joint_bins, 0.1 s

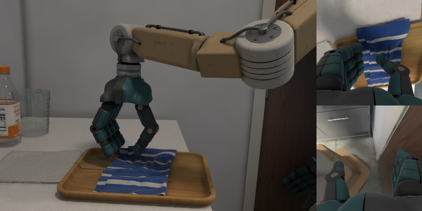R joints -23 8 65 80 -34 -15, 230 -226 621, 51 41 -76, 61 -80 -3, 156, tips 0 -96 181, 43 93 184, 14 93 184, -14 93 184, -43 93 184. L joints 10 55 84 55 -94 27, 438 568 971, 3 0 -100, -87 -48 -2, 38, tips 0 34 180, 43 -30 183, 14 -30 183, -14 -30 183, -43 -30 183. Torso joints 672. Camera -154 1108 1245, 65 -73 -21, -74 -67 3

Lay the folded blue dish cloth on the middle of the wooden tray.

128 128 128 128 128 128 255 128 128 128 128 128 128 128 128 128 128 128 128 128 128 128 129 126 126 126 128 127 48 128 128 128 128 129 128 128 129 128 128 129 128 128 129 128 128
